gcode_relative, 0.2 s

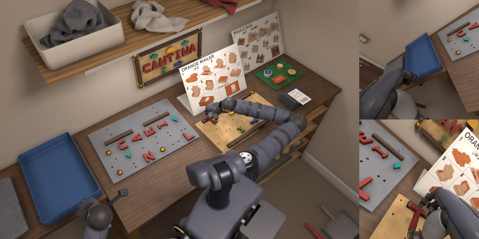R 417 -458 79, -1 0 -100, 97 -23 -1, 34, tips 15 12 124, 16 78 125, 7 45 63, -11 42 56, -22 42 51. L 360 300 253, 0 0 -100, -100 0 0, 96, tips 15 12 123, 21 -106 124, 4 -106 125, -13 -107 122, -28 -104 102. Base. Camera -139 368 1246, 45 -46 -76, -74 -67 -3

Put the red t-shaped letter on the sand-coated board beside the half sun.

T1 G91 G1 X-24.8 Y-41.8 Z-0.2 A0.0 B0.0 C0.0 S18.5
